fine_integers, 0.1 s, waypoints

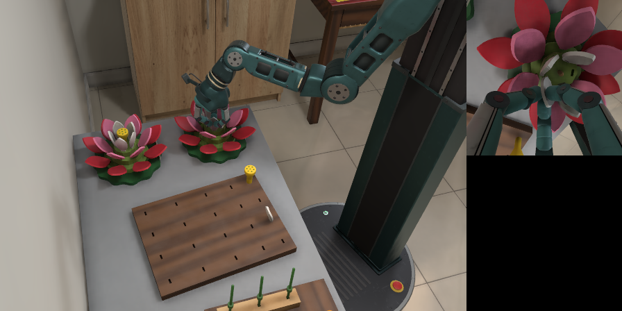R 371 -337 113, -9 -11 -99, -98 18 7, 4, tips 0 -10 152, 9 5 151, -9 5 151. Base. Camera 913 504 1057, -40 -55 -74, -83 56 3
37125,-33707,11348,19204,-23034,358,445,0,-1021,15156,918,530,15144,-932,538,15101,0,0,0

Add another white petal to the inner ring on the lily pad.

37111,-33716,11278,19275,-22903,310,0,100,-737,15024,468,30,14843,-682,538,15051,-1,1,-5
